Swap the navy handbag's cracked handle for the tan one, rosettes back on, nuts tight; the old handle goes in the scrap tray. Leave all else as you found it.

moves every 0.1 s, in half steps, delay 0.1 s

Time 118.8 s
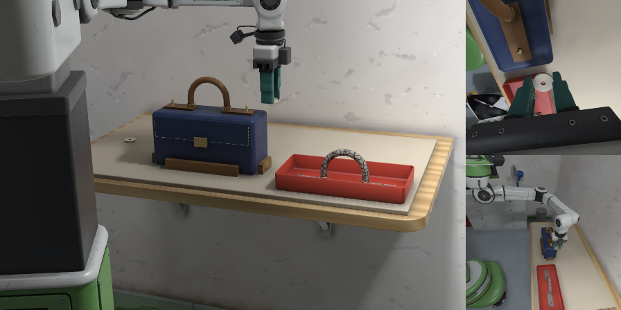C519 R517604652500600501540499592031e434542658

R444456494498512499500
R468488497500508500500
R489510500
R500514500
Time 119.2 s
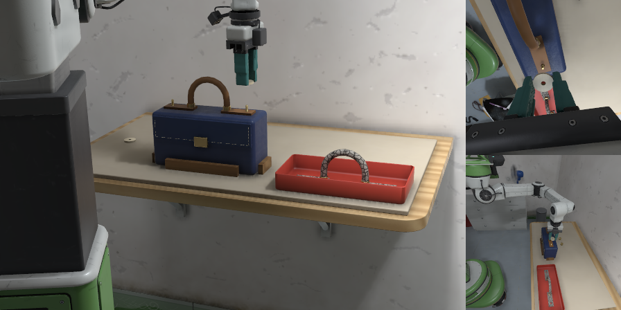C519 R505595650501600500547499588031e423537659

hold
hold
hold
R501518498
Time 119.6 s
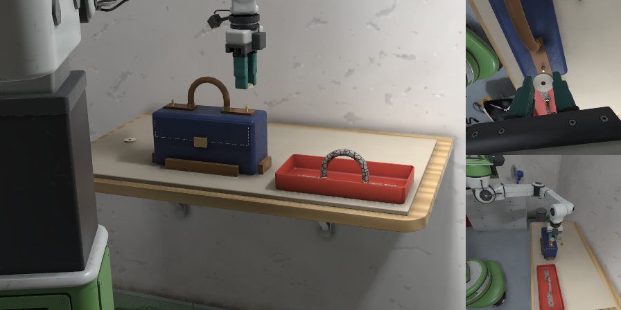C519 R505597650500600500548500588031e423538659

R501536498
R500544500
R500542500
R500536500
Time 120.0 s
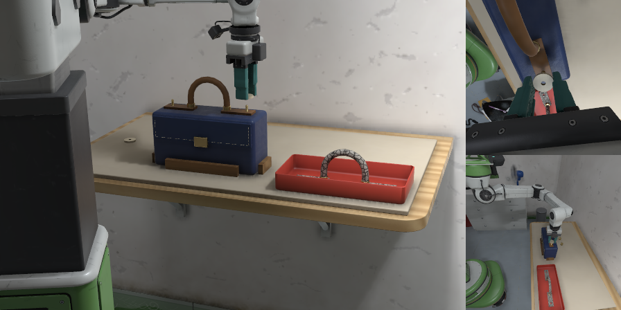C519 R505604650500600500548500588031e423542658

R500528500
R500522500e503506499
R500520500500502500514
hold
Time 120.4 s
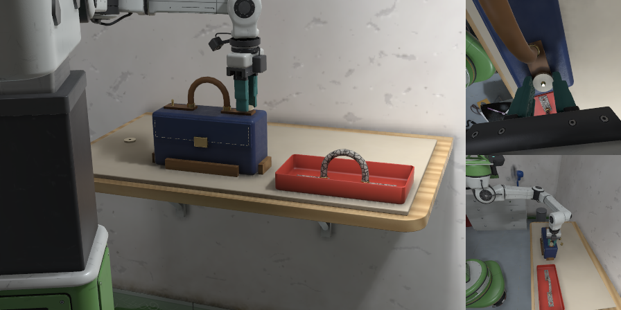C519 R505611650500600500548500588031e423546658

R501504498500500500500
R500500500
hold
hold
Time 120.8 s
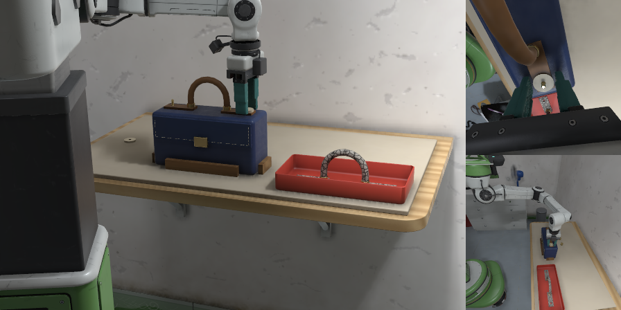C519 R505612650500600500548500588038e423546658

hold
hold
R500480500
R500456500
R501432498500494500500
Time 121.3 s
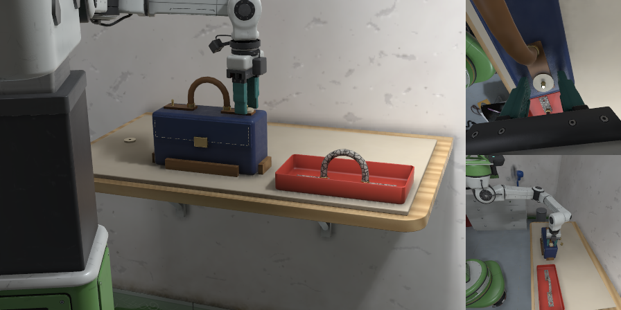C519 R505610650500600500548500588045e423545658

R498416499500486500500e500452504
R494402504500480500500e494444504
R484400513500474500500e486444503
R461422531500470500500
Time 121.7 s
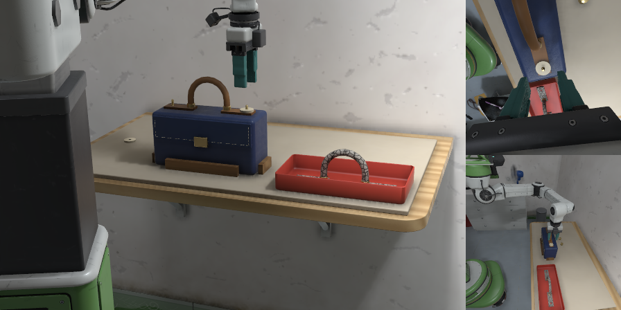C519 R505596650500600501542499591045e422536659

R437454547499468502500
R423490558497470501500
R419520561498474499500e419510487
R417536562500478500500
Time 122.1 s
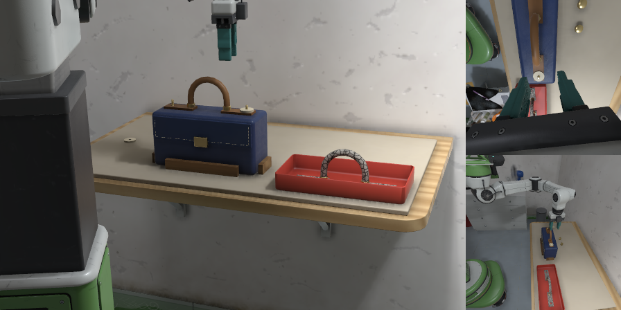C519 R493582660500600500519500598045e411531658

R418538561502478501500
R420538561500478500500
R420540561500480500500
R420540561500480500500e444514478
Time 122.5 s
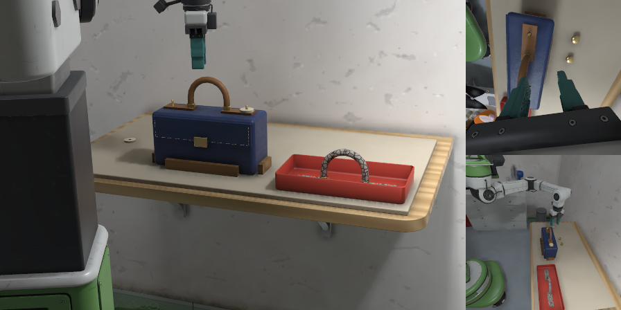C519 R475590673500600500502500600045e395535654

R420538561502478501500
R420538561502478501500
R420540561500478500500
R420540561500480500500
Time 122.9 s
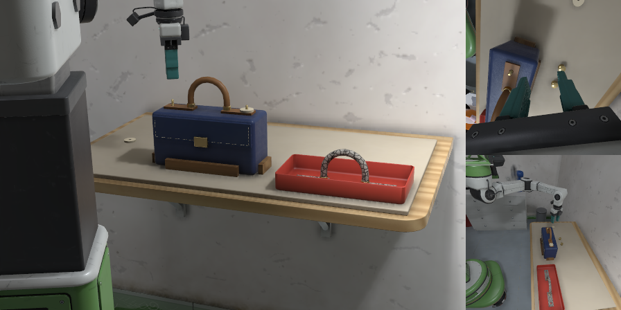C519 R458599686500600500486500599045e384539649

R420540560500480500500
R422542560502478501500e481514488
R422546560502478501500
R430556553500476500500
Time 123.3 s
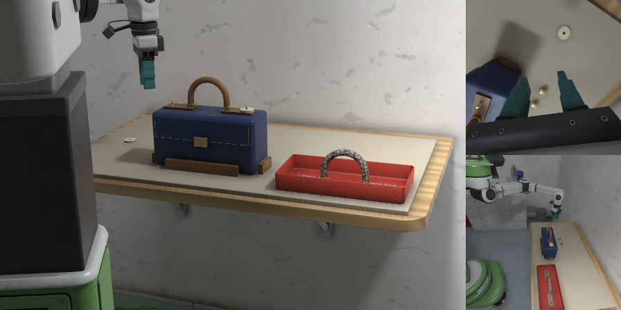C519 R441608699500600500471500596045e378544646

R439570546500476500500
R458584532502476501500
R478594517502478501500e514544497
R493588506502482501500
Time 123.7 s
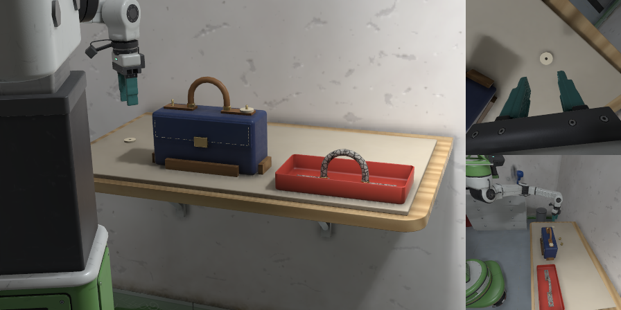C519 R428622709501600500455501589045e378552644

R499570502502486501500
R503550499500492500500
R501530498500496500500
R500514500
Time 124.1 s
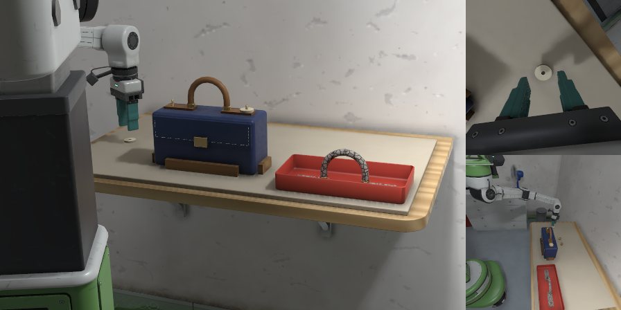C519 R427638710500600500445500584045e382560644

hold
hold
hold
hold
R500516500
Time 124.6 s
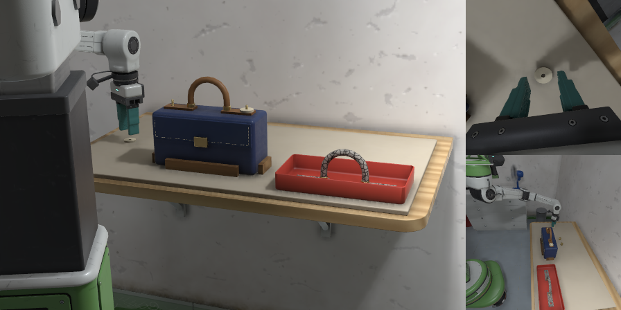C519 R427640710500600500445500583045e382561644

R500530500
R503532499
R503522499500500500460
R500512500500500500460
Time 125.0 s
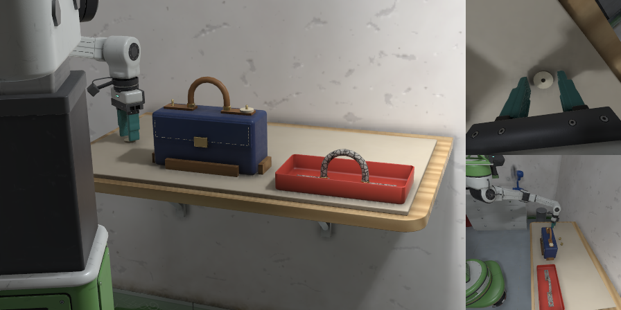C519 R427644710500600500445500583045e384564643

R498504499500500500460
hold
R500500500500500500460
R500500500500500500467
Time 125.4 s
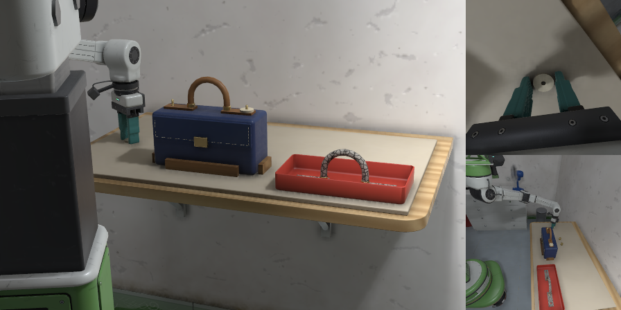C519 R427647710500600500445500583033e384565643

hold
hold
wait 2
R501480498500494500500
R504460495500484500500e486476503
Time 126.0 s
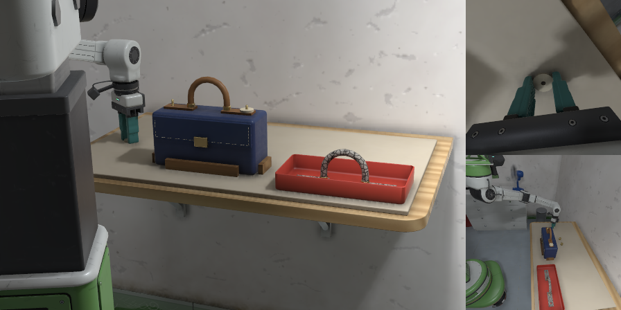C519 R427646710500600500444500583030e384565643

R513438484500464500500e478466501
R524426469500448500500
R535420454500438500500
R546420443498432499500
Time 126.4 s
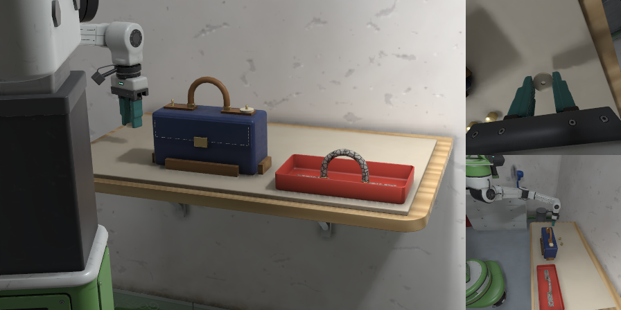C519 R430635707500600501426500568030e379559643

R551424437498432499500e487472501
R555428432498434499500e492472503
R556430430498434499500
R553430431498432499500
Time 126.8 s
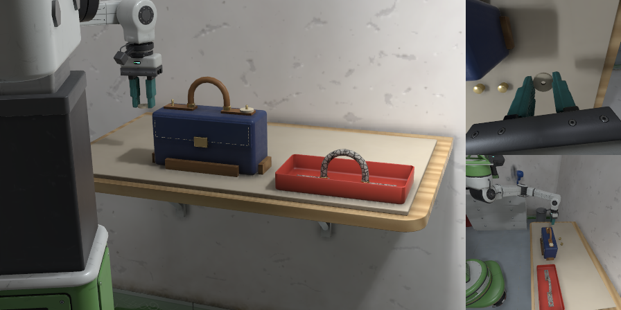C519 R442617692500600501402500519030e375553642

R555430432498432499500
R555430432497434501500e515476515
R554434434499436502500
R549440441500438500500
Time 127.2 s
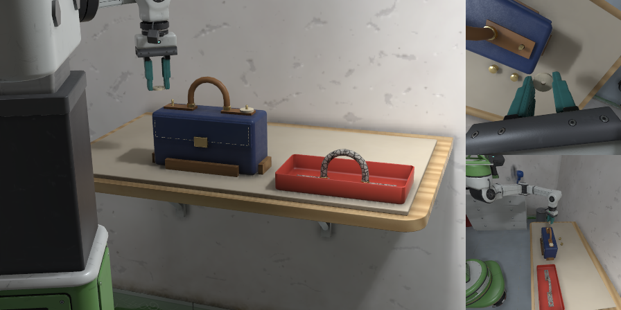C519 R452604679500600500403500476030e377549644

R538458451498446499500
R528478464498456499500
R518502479500472500500
R506516492500488500500
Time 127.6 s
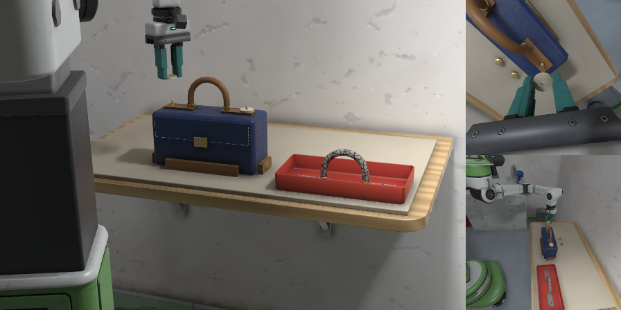C519 R461595668500600500421500438030e381547647

R501514498
hold
hold
hold
R499518502
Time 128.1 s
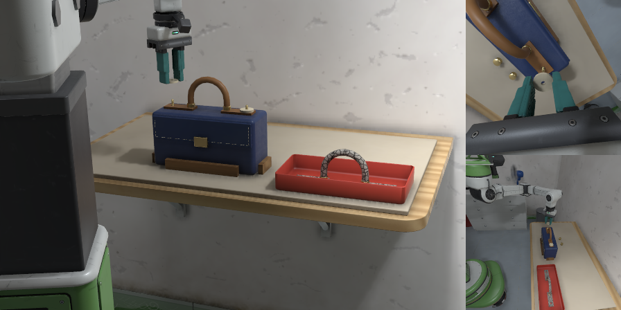C519 R461597667500600500423500436030e382549647

R499538502e500516496
R500546500e496518494
R500542500
R500536500
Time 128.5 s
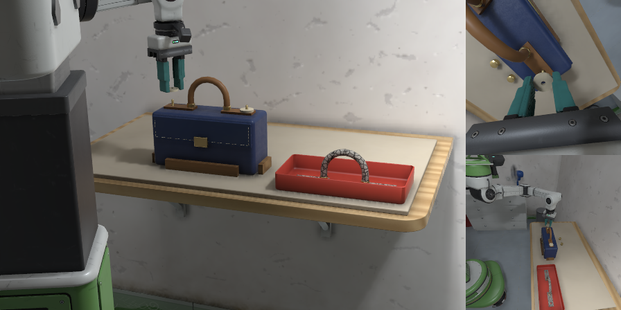C519 R461603668500600500423500436030e382552646

R500528500
R500522500
R501518498500498500515
R501510498
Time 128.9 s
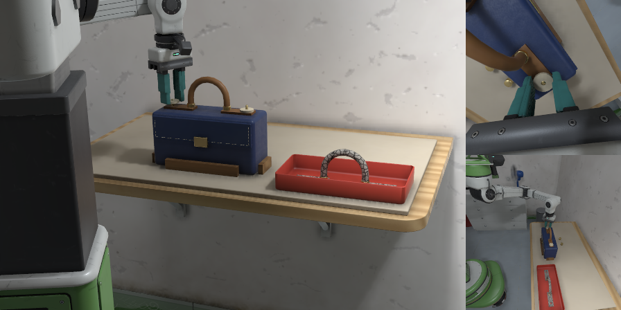C519 R461610668500600500423500436030e382556645

hold
hold
hold
R500500500
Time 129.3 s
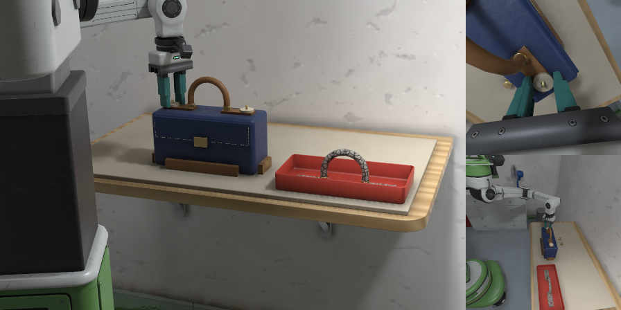C519 R461612668500600500423500436037e382557645

hold
hold
R500482500
R500462504500498500493
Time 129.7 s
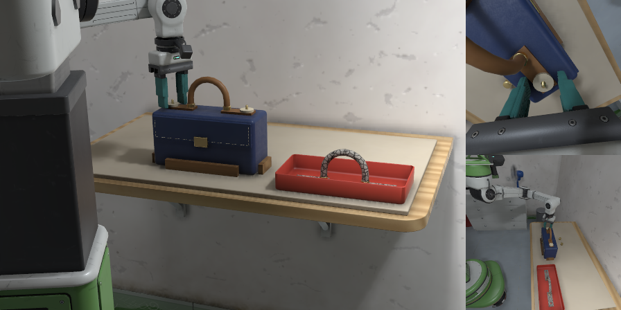C519 R461611668500600500423500436045e382557645

R508456521500488500500
R520464541500476500500e526476520
R528488566500470500500e542484524
R536512583500468500500e554496525
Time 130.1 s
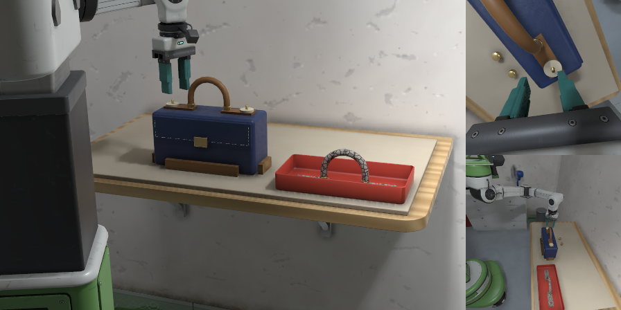C519 R464603674500600500432500427043e384552648

R540534589500466500500e564508523
R539544586503466499500e566514519
R532558577503466499500e562524513
R527572564502464501500e558532507
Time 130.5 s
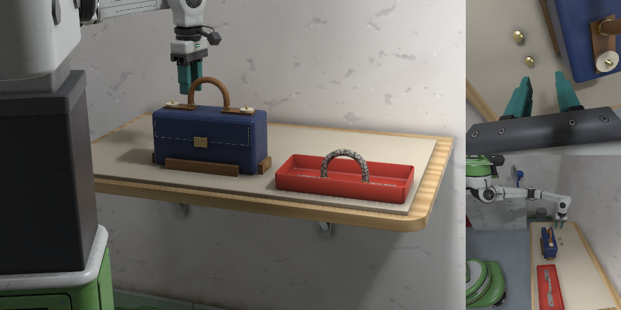C519 R472611692500600499452500412038e398553653

R517586542502466501500e545536502
R508592521503470499500
R502584505503474499500
R500568500502480501500
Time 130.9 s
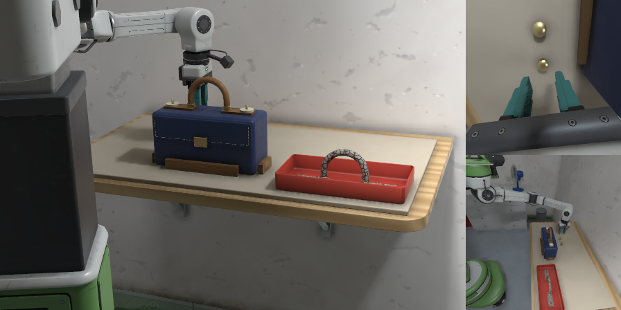C519 R475629700500600500474500403038e407561653

R500546500500490500500
R500530500500496500500
R500514500
hold
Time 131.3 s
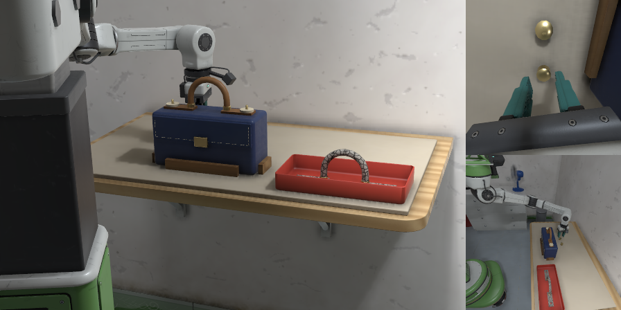C519 R475638700500600500481500402038e409567651

hold
hold
R501512498
R501526498
R501532498e506510496
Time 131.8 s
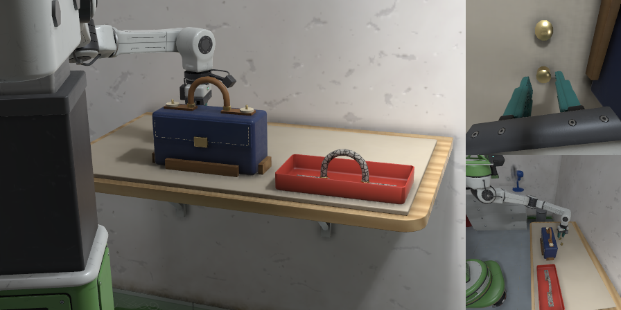C519 R475640700500600500481500402038e410567651

R500528500e504510495
R500522500e505506498
R501516498501500498462
R500506500
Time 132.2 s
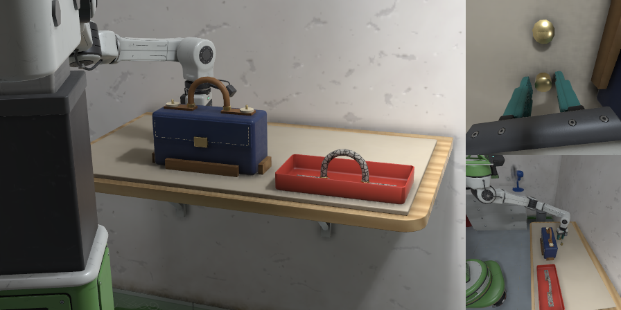C519 R475646700500600500481500402038e411570650

hold
R500500500
hold
hold
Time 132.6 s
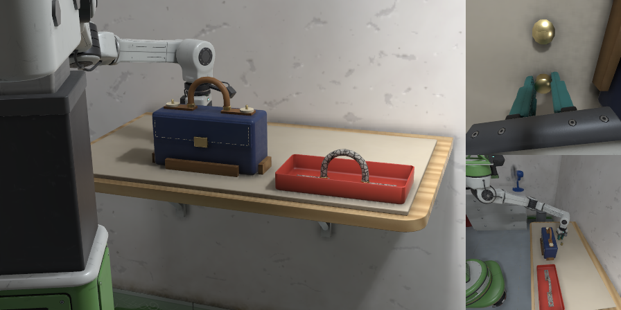C519 R475646700500600500481500402026e411570650

hold
hold
R500480500
R500456500500498500500
R498428499500496500500
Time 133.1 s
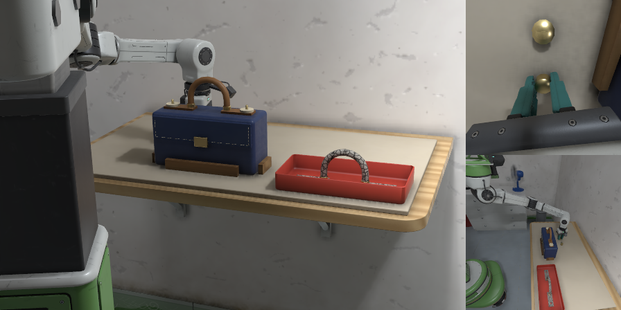C519 R475645700500600500481500402024e410570650

R498410495499494502500
R494398484499492502500e471452512
R488398471500492500500e462452508
R481404457498492499500e454462500
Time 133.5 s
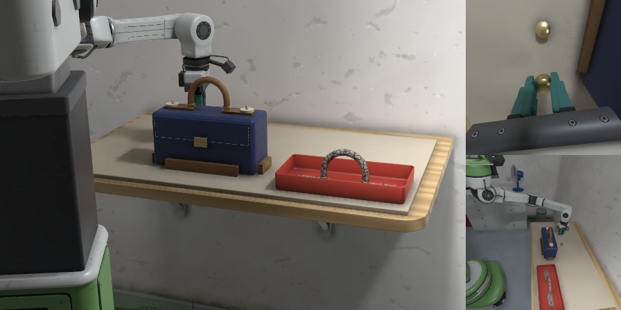C519 R474627698500600501485500401024e406562652

R476412444498492499500e450472494
R470424433499492502500e446476490
R467432425499492502500e445482485
R466438420498492499500e446484484
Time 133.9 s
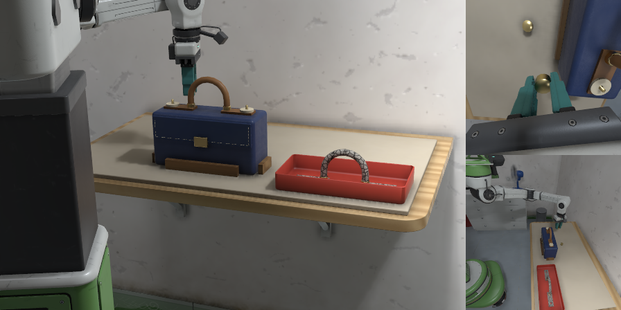C519 R469608687500600501491501400024e395555651

R466444420498492499500
R471460431497494501500
R477478447497494501500
R488500471
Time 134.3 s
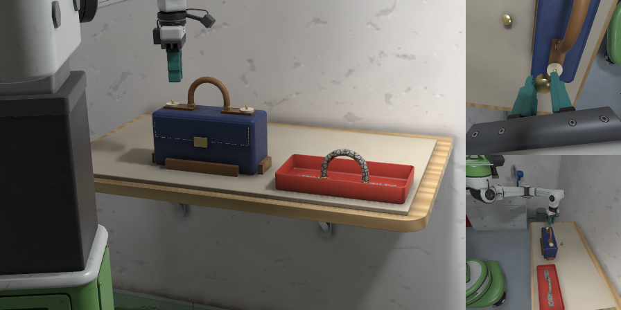C519 R463597673500600501496501400024e384553648

R496514490
R501514498
R500506500
hold
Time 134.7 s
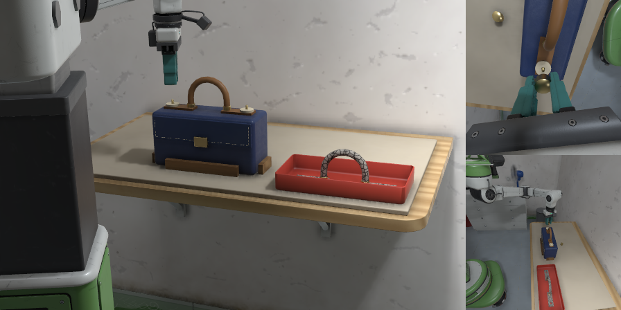C519 R461598668500600500498500400024e383554646

hold
R500510500500488500500
R500520500500478500500
R500532500500478500500e501518494
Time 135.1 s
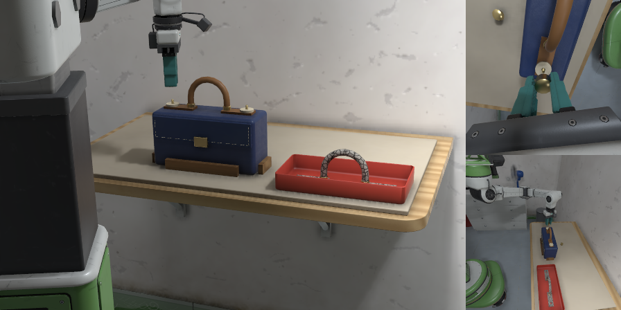C519 R461600668500600500504500400024e383555646

R500536500500484500500e499518493
R501532498e501518494
R501524498e498512495
R500518500
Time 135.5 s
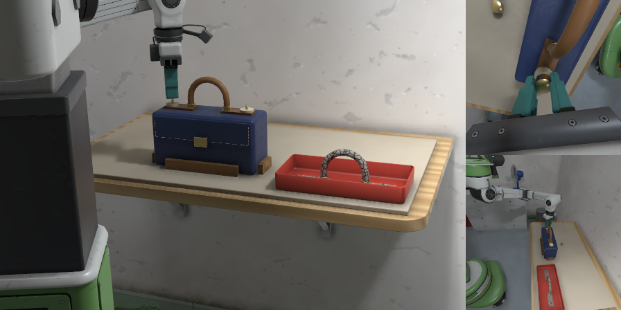C519 R461606668500600499513500401024e382559644

R500514500
R500508500
hold
hold
R500504500500548500500
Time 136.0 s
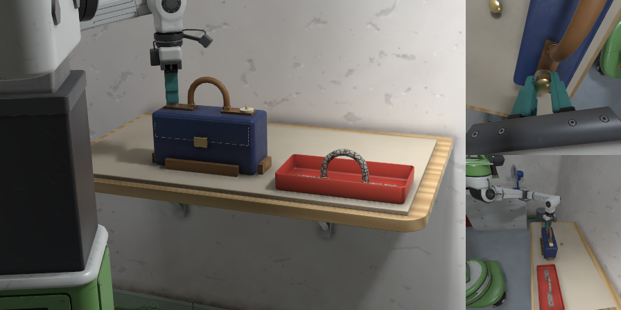C519 R461609668500600500513500401024e382561644

R500504500500598500500e493476506
R500504500500620500500
R500504500500624500500
R500504500500624500500e498476506
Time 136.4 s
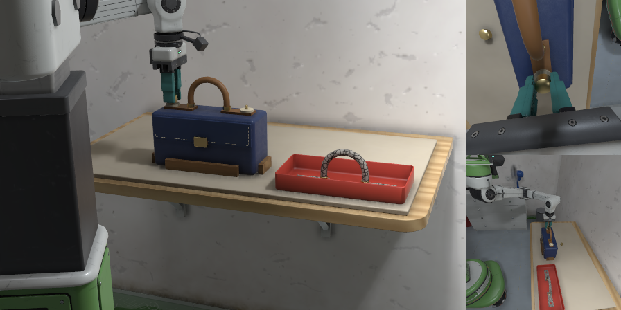C519 R461609668500600500458500409024e382557645

R500504500500624500500
R500504500500624500500e498474506
R500504500500624500500
R500504500500622500500e500480504
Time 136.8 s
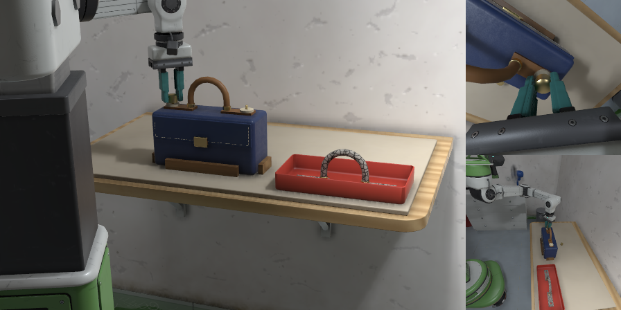C519 R461609668500600500403500476024e381552646

R500504500501622498500
R500504500501624498500e499482502
R500504500500624500500
R500504500500624500500e498478504
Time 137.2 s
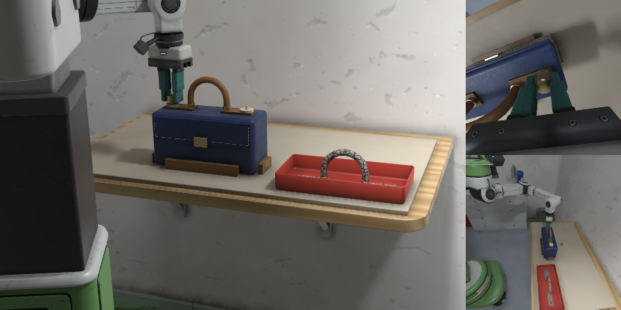C519 R461609668500600500421500561024e381547647

R500504500500624500500
R500504500500624500500
R500504500500622500500e501486503
R500504500500622500500
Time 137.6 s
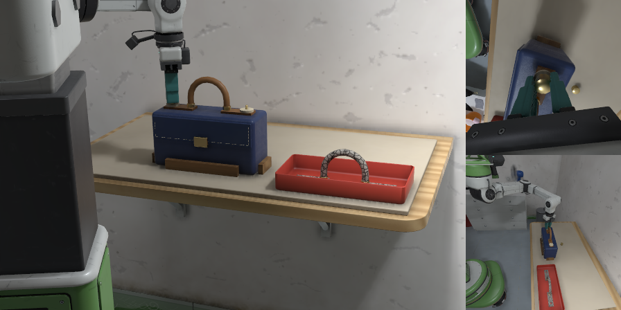C519 R461609668500600500498500600024e381544647

R500504500500624500500e501484503
R500504500500624500500
R500504500500624500500
R500504500501624498500e502492501
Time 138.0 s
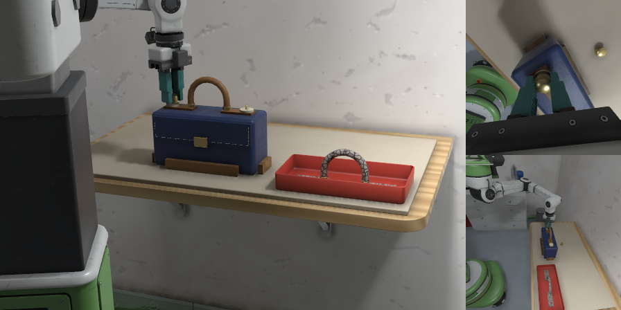C519 R461609668500600500577500564024e381541648

R500504500501622498500
R500504500500622500500e499488502
R500504500500624500500
R500504500500624500500e502494501
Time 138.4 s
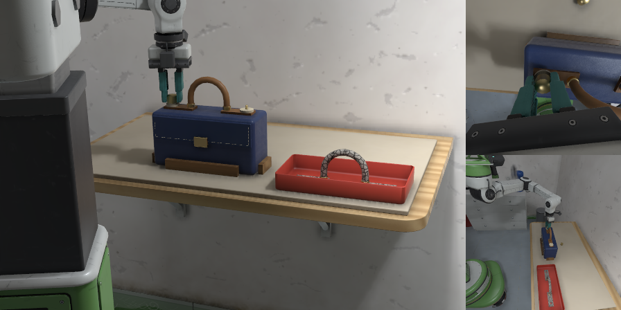C519 R461609668500600500598500480024e382538648

R500504500500616500510
R500504500500574500509
hold
R500504500500504500500
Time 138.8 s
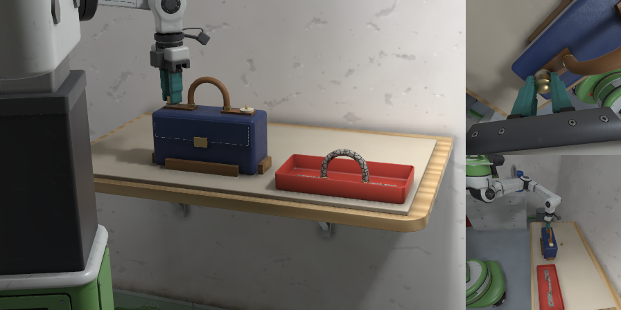C519 R461609668500600500560500420024e382537648

hold
hold
hold
hold
R500498500500450500500e502498501
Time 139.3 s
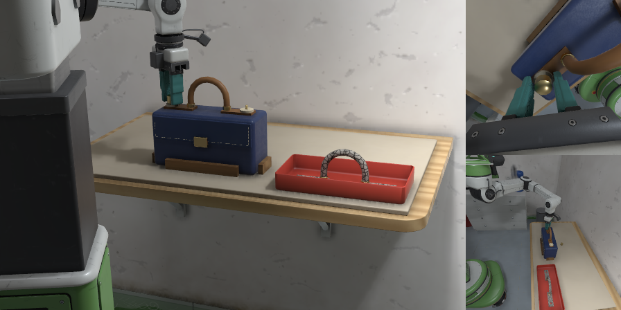C519 R461610668500600500556500417033e382538648

R500498500500402500500
R500498500500382500500e498504499
R500498500500380500500
R500496500500378500500e496504498
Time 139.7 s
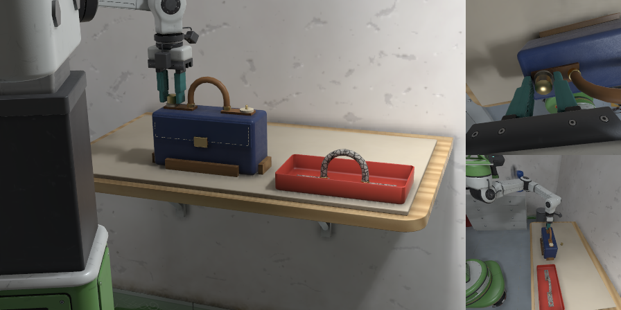C519 R461609668500600500596500470033e382538648

R500498500500378500500
R500498500500378500500
R500500500500378500500e501512498
R500500500500380500500
